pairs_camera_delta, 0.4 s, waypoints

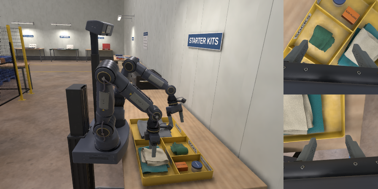R 57 308 964, -3 95 30, 15 30 -94, 63. L 237 190 1181, 21 98 3, -76 18 -62, 98. Base. Camera 1594, 2 -95 -30

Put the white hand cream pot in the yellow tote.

R: position x=+0 y=+0 z=+0 rotation rx=-0.1 ry=+0.0 rz=+0.0 | L: position x=-40 y=-33 z=+69 rotation rx=+4.0 ry=-0.2 rz=+3.9 grip=+1 | base forward=+0 left=+0 turn_left=+0.0
